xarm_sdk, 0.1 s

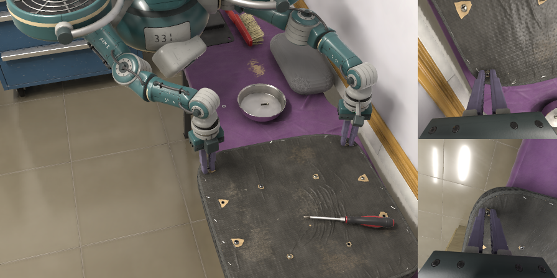R 420 37 84, 5 3 -100, -17 99 2, 10. L 425 435 85, 6 2 -100, -30 -95 -4, 10. Camera 1253 -187 1170, -64 17 -75, 25 97 1
right.set_servo_cartesian([420.3, 37.2, 84.0, 178.6, 3.1, -170.5])
right.set_gripper_position(106)
left.set_servo_cartesian([425.5, 435.4, 84.6, -177.7, -2.7, -17.6])
left.set_gripper_position(107)

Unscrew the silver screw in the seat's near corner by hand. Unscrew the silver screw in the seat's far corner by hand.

right.set_servo_cartesian([419.6, 36.5, 84.0, 180.7, 3.0, -138.9])
right.set_gripper_position(1)
left.set_servo_cartesian([424.0, 435.3, 85.5, -179.1, -3.2, 14.0])
left.set_gripper_position(0)
